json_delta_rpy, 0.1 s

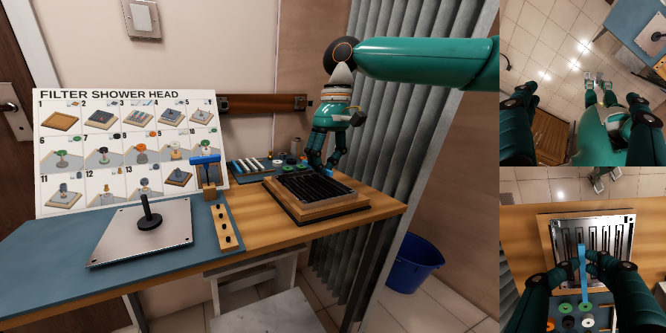R 274 -503 88, -2 7 -100, 54 84 5, 6, tips 0 -12 146, 12 11 147, -12 11 147. L 341 184 389, 0 0 -100, 0 -100 0, 126, tips 0 75 145, 12 -74 147, -12 -74 147. Base. Head -52 22. Camera 165 -73 251, 58 -73 -37, -78 -62 0

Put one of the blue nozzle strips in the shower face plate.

{"right": {"position": {"x": -3.9, "y": 1.8, "z": -5.1}, "rotation": {"roll": 0.1, "pitch": 0.2, "yaw": 0.0}, "grip": 0.00}}
